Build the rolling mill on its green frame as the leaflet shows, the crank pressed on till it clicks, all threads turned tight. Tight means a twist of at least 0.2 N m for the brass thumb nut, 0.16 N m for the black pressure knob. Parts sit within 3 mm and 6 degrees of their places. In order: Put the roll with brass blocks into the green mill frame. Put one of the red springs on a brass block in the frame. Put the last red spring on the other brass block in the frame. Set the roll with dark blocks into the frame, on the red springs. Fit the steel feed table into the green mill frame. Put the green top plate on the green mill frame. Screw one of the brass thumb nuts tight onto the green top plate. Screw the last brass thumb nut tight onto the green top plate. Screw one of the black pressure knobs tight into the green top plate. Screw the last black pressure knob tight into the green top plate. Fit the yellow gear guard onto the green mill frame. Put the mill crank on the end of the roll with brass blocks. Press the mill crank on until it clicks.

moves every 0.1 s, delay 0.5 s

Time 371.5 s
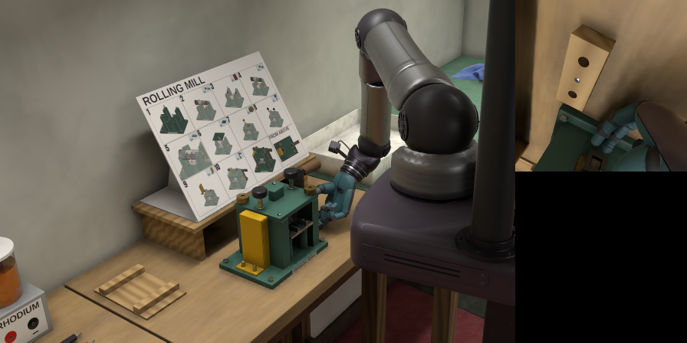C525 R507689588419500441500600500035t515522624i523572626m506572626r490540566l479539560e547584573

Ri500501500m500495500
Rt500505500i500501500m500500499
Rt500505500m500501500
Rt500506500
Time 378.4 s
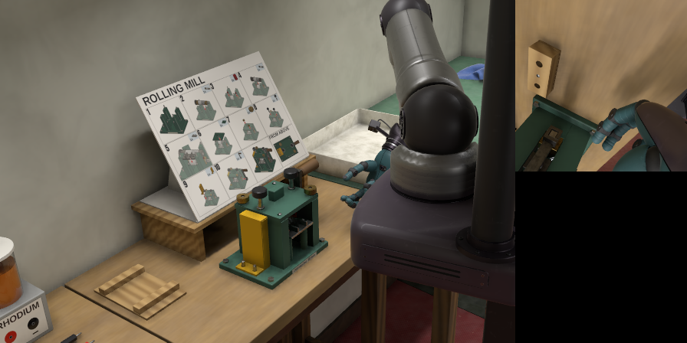C525 R533678592419500441500600500040t515519624i524574625m507574625r490541565l478539560e559578572

done
